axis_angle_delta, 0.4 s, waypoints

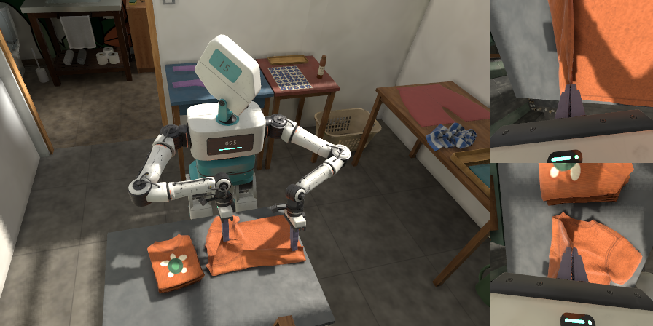R 434 -75 897, 33 0 -94, -94 0 -33, 3. L 507 208 846, 38 0 -93, -93 0 -38, 2. Base. Camera 1205 -251 2069, -70 21 -68, 24 97 6

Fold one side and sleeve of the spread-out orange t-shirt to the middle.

right position: -2.0 0.0 -3.1; rotation: -0.03 -1.00 0.01 3.9; gripper: 0.4
left position: -0.9 0.0 -1.0; rotation: -0.02 -1.00 0.01 7.2; gripper: 0.0
base: 0.0 0.0 0.0
